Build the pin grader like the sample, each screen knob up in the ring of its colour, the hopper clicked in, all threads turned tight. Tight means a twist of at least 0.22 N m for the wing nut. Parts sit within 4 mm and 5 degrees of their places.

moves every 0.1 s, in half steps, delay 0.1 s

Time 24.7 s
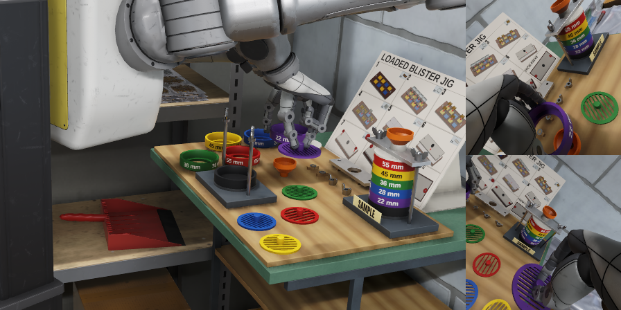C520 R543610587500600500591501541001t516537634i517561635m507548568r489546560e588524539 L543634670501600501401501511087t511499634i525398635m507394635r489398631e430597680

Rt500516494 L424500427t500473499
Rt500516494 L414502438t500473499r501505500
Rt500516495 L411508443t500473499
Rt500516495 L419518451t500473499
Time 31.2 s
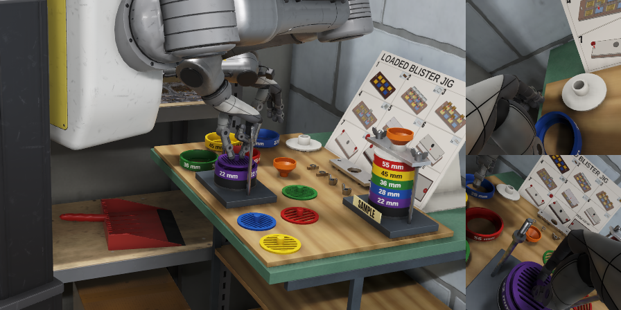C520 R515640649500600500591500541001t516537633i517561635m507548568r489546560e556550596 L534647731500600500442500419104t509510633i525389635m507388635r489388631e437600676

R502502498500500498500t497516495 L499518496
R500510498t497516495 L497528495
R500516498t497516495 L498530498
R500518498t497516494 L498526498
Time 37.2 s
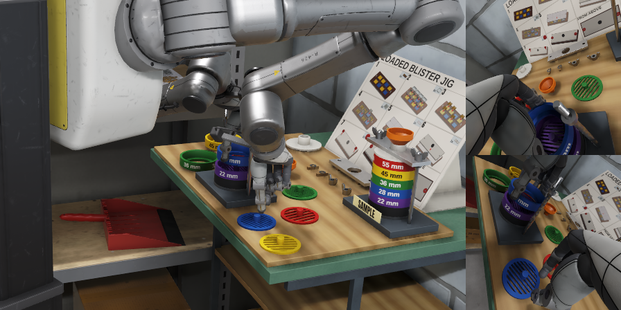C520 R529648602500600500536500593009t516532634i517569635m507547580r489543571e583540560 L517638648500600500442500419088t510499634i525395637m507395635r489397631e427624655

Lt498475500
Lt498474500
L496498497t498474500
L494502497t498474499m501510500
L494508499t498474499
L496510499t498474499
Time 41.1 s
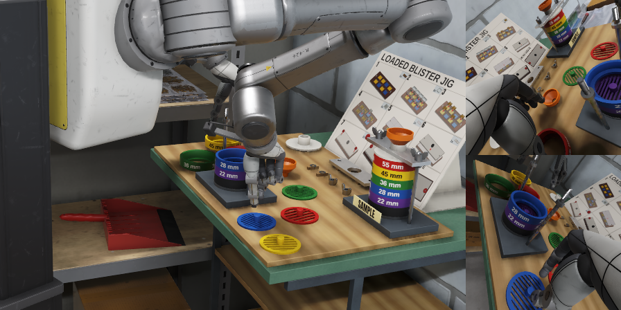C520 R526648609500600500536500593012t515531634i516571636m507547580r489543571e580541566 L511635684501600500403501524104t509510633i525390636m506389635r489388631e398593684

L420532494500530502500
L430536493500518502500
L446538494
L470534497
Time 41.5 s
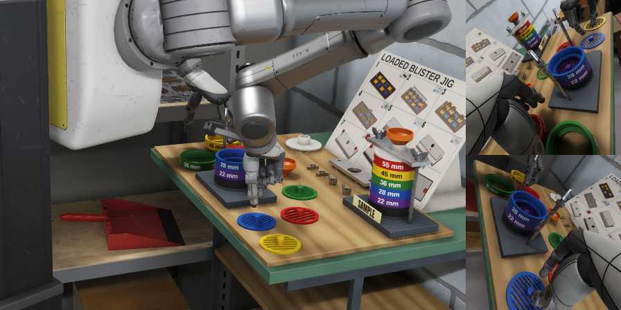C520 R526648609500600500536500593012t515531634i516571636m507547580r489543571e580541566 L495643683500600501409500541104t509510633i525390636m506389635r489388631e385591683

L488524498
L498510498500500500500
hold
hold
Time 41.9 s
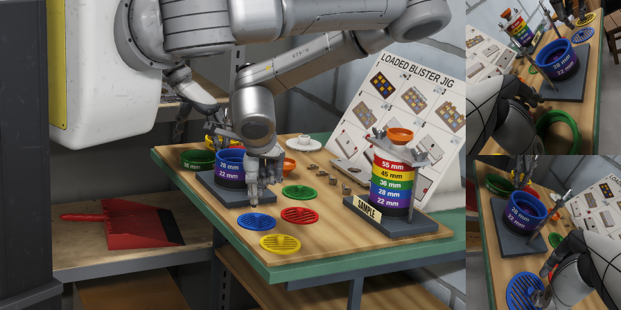C520 R526648609500600500536500593012t515531634i516571636m507547580r489543571e580541566 L492647683500600500409500541104t509510633i525390636m506389635r489388631e384592682

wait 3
R501500496 L501498496
hold
R501498496 L501498496
hold
hold
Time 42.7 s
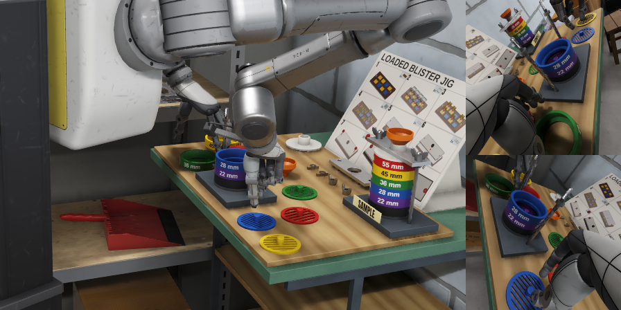C520 R526648609500600500536500593012t515531634i516571636m507547580r489543571e580541566 L492647683500600500409500541104t509510633i525390636m506389635r489388631e384592682

R502512498 L500498498
R502524498
R502532498
R501532496500498500500
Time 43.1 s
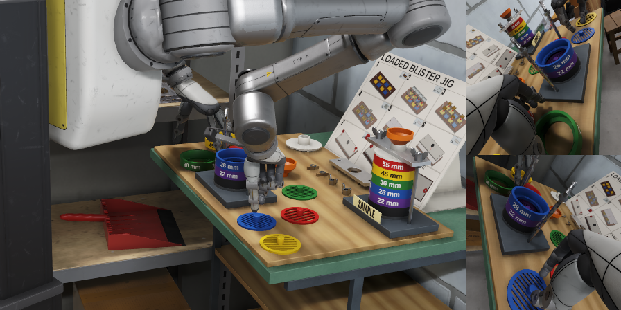C520 R527652609500600500536500593012t515531634i516571636m507547580r489543571e580545566 L492647683500600500409500541104t509510633i525390636m506389635r489388631e384592682

R499528496
R499522496500500500500
R500510498
R500502498
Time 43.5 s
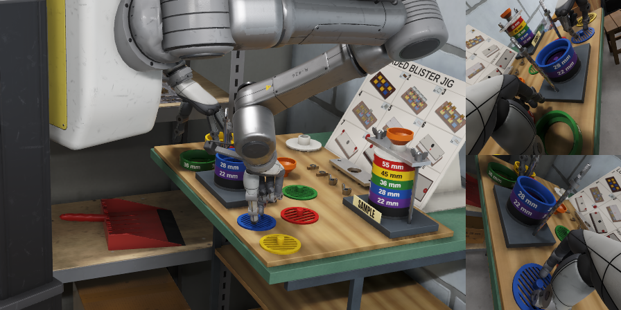C520 R527657609500600500535500594012t515531634i516571636m507547580r489543571e580549566 L492647683500600500409500541104t509510633i525390636m506389635r489388631e384592682

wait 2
Rt501504500i501494500
Rt501506500i501493500
Ri501493500
Rt501505500i501493500
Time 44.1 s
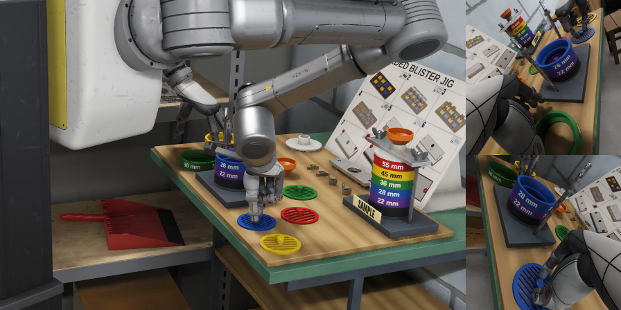C520 R527657609500600500535500594004t516536634i517565636m507547580r489543571e580549566 L492647683500600500409500541104t509510633i525390636m506389635r489388631e384592682

Rt501505500i501493500
Rt500503499i500495498
Rt501509497i501489496m500500498r500500498
Rt501515494i502484493m500500496r500500497
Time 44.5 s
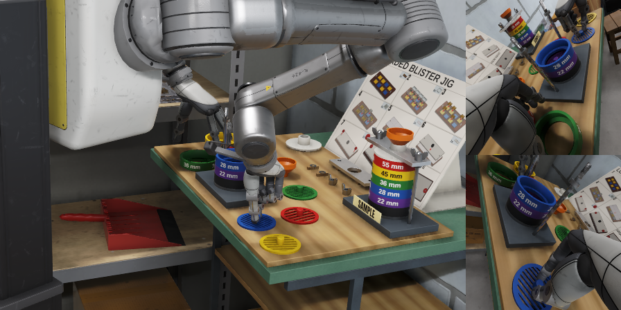C520 R527657609500600500535500594002t516536635i517562636m507547580r489543571e580549566 L492647683500600500409500541104t509510633i525390636m506389635r489388631e384592682

R504490501t502518494i503483493r500500497
R509474508t502518494i503482493m500500497r500500497
R518460522t502518494m500500497r500500497
R532452536t502518494m500500497r500500497
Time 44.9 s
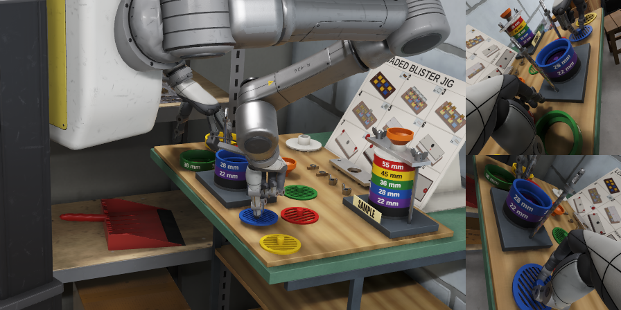C520 R529652612500600500535500594001t516537634i517561636m507547575r489543567e581543565 L492647683500600500409500541104t509510633i525390636m506389635r489388631e384592682

R544446551t501518494m500500497r500500497
R554440563t501518494m500500497r500501497e492416501
R557436569t501518494m500500497r500501497e485414505
R556436571t501518494m500500497
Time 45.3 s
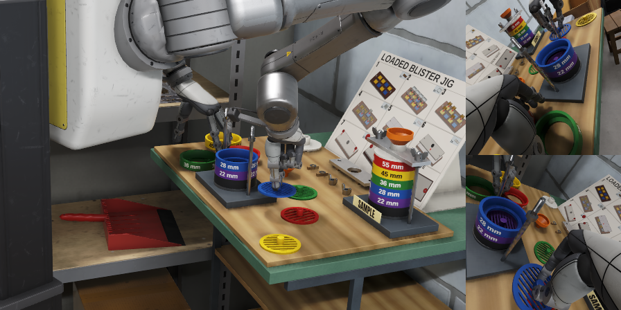C520 R540640625500600500535500594001t516537634i517561636m507547572r489544563e579526565 L492647683500600500409500541104t509510633i525390636m506389635r489388631e384592682

R543438577t501518494m500500497r500501498
R523438584t501518494m500501497
R496442587t501518494r500501499
R468450588t501518494r500502499
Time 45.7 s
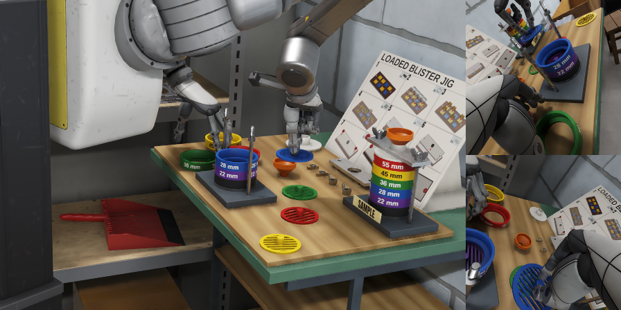C520 R546629641500600500536500593001t516537634i517561636m507548569r489545561e574516569 L493647683500600500409500541104t509510633i525390636m506389635r489388631e384592682

R439460566t501518494e444476561
R413472533t501518494e447484555
R400488504t501518494
R400508480t501518494
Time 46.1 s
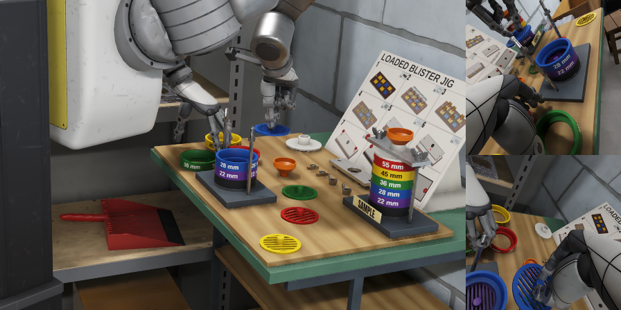C520 R528621653500600500536500593001t516537634i517561636m507548568r489547560e561509583 L492647683500600500409500541104t509510633i525390636m506389635r489388631e384592682

R418530473t501518494
R449550481t501518494
R474556489t501518494
R491544494t501518494
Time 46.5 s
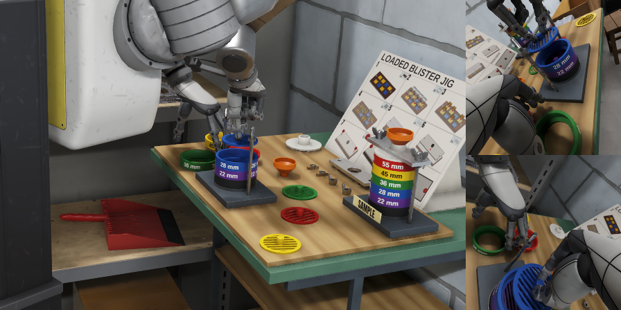C520 R516631650500600500536500593001t516537634i517561636m507548568r489547560e557518591 L492647683500600500409500541104t509510633i525390636m506389635r489388631e384592682

R499526496t501518494
R499510496t501518494
R499500496t501518494
Rt501518494
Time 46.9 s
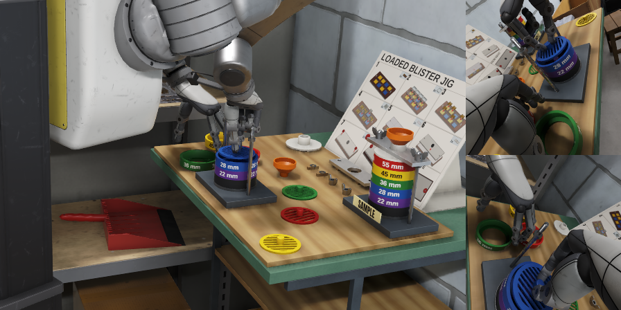C520 R515635649500600500535500593001t516537634i517561636m507548568r489547560e557522592 L492647683500600500409500541104t509510633i525390636m506389635r489388631e384592682

Rt501518494
R502500498t501518494 L501504496
R502502500t501518494 L501516496
R502506500t501518494 L499526496
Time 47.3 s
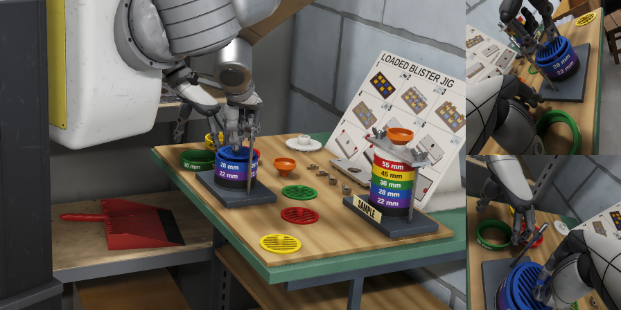C520 R516635650500600500535500593001t516537634i517561636m507548568r489547560e557522592 L492649683500600500409500541104t509510633i525390636m506389635r489388631e385593682

R500512498t501518494 L499530496
R501518496t501518494 L501530496
R501520496t501518494 L501524496
R501518496t501518494 L501514496
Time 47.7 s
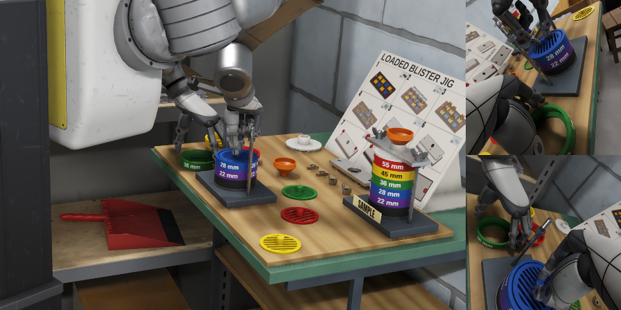C520 R516638650500600500535500594001t516537634i517561636m507548568r489547560e557524592 L492655683500600500409500541104t509510633i525390636m506389635r489388631e385595680

R500514498t501518494
R500510498t501518494
Rt501518494
R499500496t501518494
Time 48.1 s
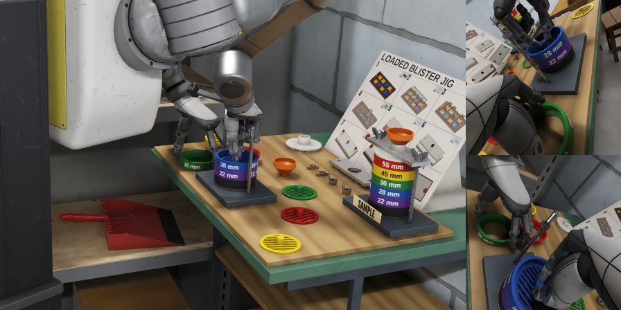C520 R516641650500600500535500594001t516537634i517561636m507548568r489547560e557528593 L492656683500600500409500541104t509510633i525390636m506389635r489388631e385596680

Rt501518494
Rt501518494
Rt500509497i501491497 Lt501494501i500501500m500503500r500504500
Rt500501500i500500501 Lt501493501i500503500m500505500r500505500
Rt500499500i500501500 Li500502500r500505500
Lt501496500i500498499m500505500r500505500
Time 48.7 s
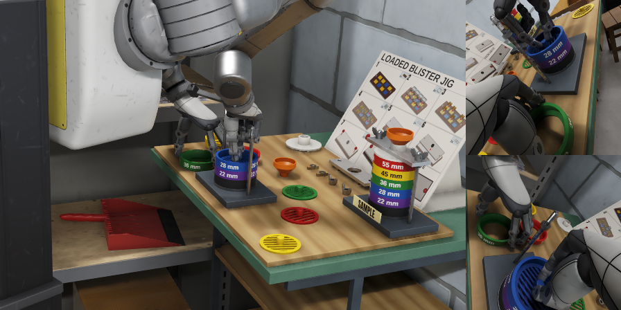C520 R516641650500600500535500594002t516537634i517562636m507548568r489547560e557528593 L492656683500600500409500541096t510505634i525394637m506391635r489391631e385596680

Rt500499500i500501499 Lt500501500i500492498m500505500r500505500
Lm500505500r500505500
Rt499496500i499505500m500500501 Lt500499500m501500500r500501500
Rt499494499i499508499m500500502r500498505 Lt501488501i500502500m500501500
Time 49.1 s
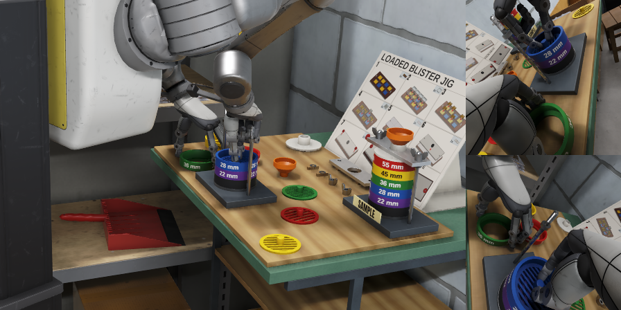C520 R516641650500600500535500594004t516535634i517563636m507548568r489547560e557528593 L492656683500600500409500541095t509505634i525391636m506396635r489397631e385596680

Ri499508499m500499508 Lt501477501i500509502m500503500
Rt499495500i499507500m500499505r500499506 Lt501473501i499512503m500508500
Rt500501500i500502500m500499510r500498508 L498488498t500476501m500511500
R501494496t501508499i501495499m500500506r500498505 L498472498t500476500i499509502m500512500r500501500
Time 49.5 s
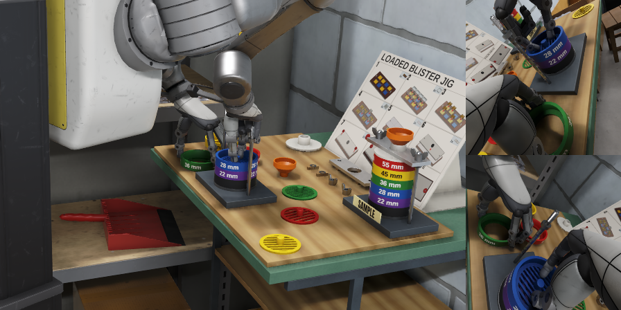C520 R516641650500600500535500594014t515529634i516572635m507547574r489545566e557528593 L492656683500600500409500541088t510499634i525395637m507394635r489397631e385596680

Rt501517496i502485496m500500501r500499501 L500452498t500477500
R500496498t502523493i503478493m500500496r500500497 L500432498t500477500
R500486498t502518493r500500497 L500414498t500477500
R500468498500498500500t501517494i503485495m500500497r500500497e494468497 L501402496t500477500
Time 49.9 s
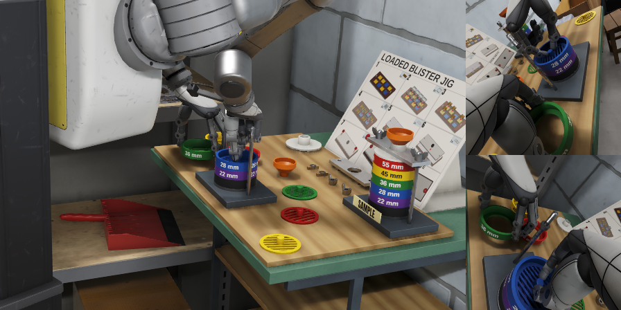C520 R516641650500600500535500593000t517539632i517563633m507547577r489544569e557527593 L492647683500600500409500541088t510499634i525395637m507395635r489397631e384592682

R509450497500496500500t501516494m500500497r500500497 L501396496t500477500
R521432498500490500500t500513496i502486496m500500497r500500497 L498392498t500477500
R545434498500484500500t500509497i501491497m500500497r500501497 L509398494t500477500
R578456498500480500500t500505499i500495498m500500497r500501497 L527410485t499477500
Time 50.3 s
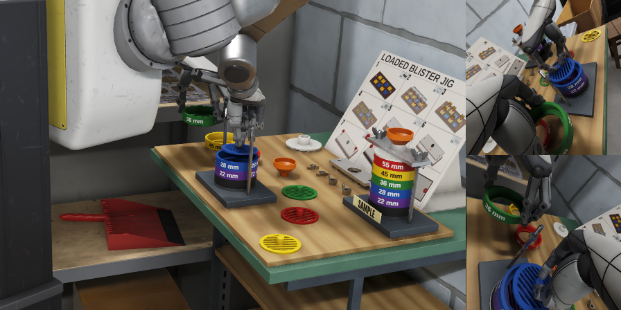C520 R519629650500600500530500595000t517539632i518564634m507547572r489544564e559514587 L492622683501600501409500541088t510499634i525395637m507395635r489397631e385579688

R600484500500478502500t499502500i500498499m500500497r500501497 L551428475t499477500
R608512501500476502500t499500500i500499500m500501498r500501498 L577454465t499477500
R599538502500476500500t499499500i500501500r500501500 L593470458t499477500
R586560499500478500500t500501500m500501502r500501502 L595474456t499477500
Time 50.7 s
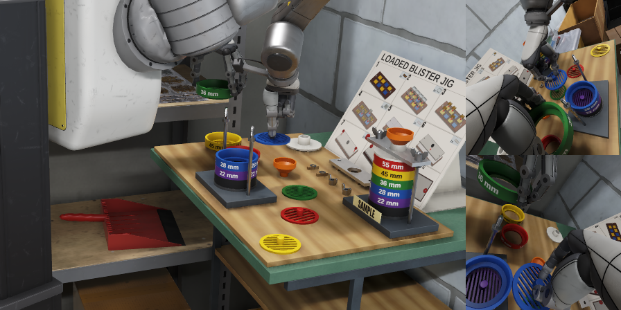C520 R540628651500600500513500599002t517538633i517565634m507547569r489545561e566511578 L505609677500600500409500541088t510499634i525395637m507395635r489397631e401577692

R561568499502482500500t499500500m499500503r500500503 L591474456t499477500
R533570496502488500500i500501501m499499504r500499503 L591472456t499477500
R513560494500494498500i499501501m500499504r500499503 L585472448t499477500
R503544496t499497501m500500504r500499503 L571470436t499477500
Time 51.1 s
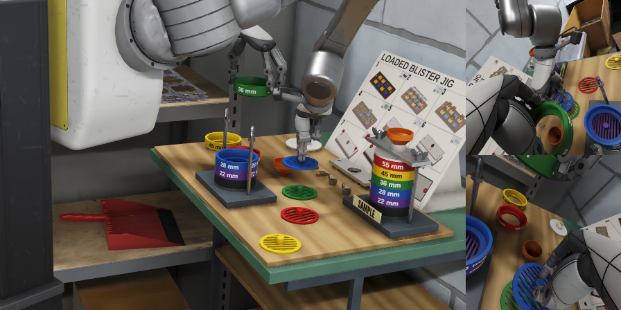C520 R552643651499600499501501600003t516537633i517567635m507547572r489545564e569523579 L526604668499600500409500541088t510499634i525395637m507395635r489397631e423577691

R498526498t499495501i499502500m500500506r500499506 L527476432t499477500
R497510495502500500500m500500505 L465486435t499477500
L421494441t498477500
Rm500500502 L404500448t498477500
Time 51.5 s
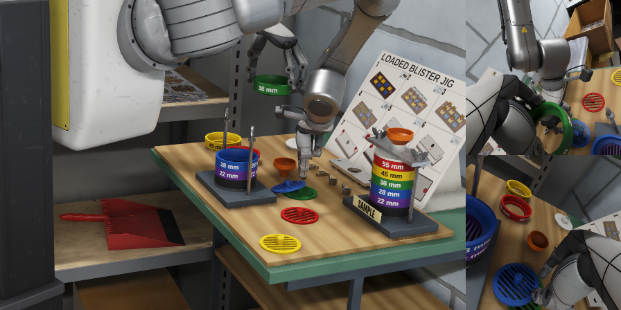C520 R552648651500600500501500600009t516533634i516569635m507547579r489544570e571527579 L527600654500600501409500541088t510499634i525395637m507395635r489397631e424578691

R496498499r500500501 L422526461t498477500
L457568480t498477500
L487596492t498477500i500508502
L498602498t498477500
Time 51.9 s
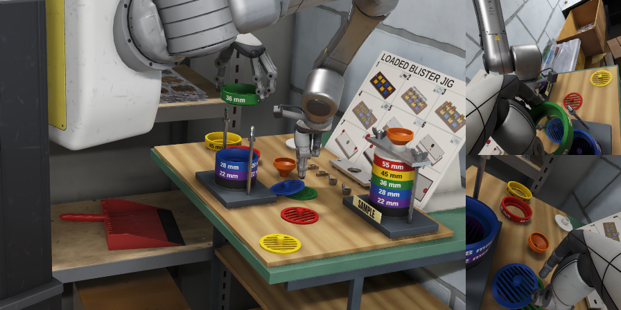C520 R552648651500600500501500600009t516532634i516569635m507547580r489544571e570527579 L514609648501600500409500541088t510499634i525395637m507395635r489397631e413586688

L499592496t498477500
L497576495t498477500m499512500
L496558497500500500500t498477500
L498542498t498477499
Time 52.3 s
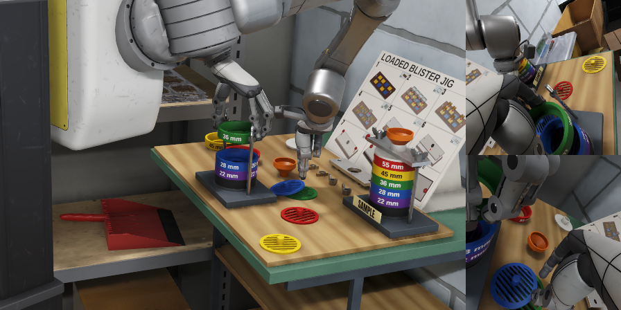C520 R552648651500600500501500600009t516532634i516569635m507547580r489544572e571527579 L514627648500600500409500541088t510499634i525395637m507395635r489397631e410594684

L500524498t498477499
Lt498477500i499507501
L498500498t498476500
Lt498476500
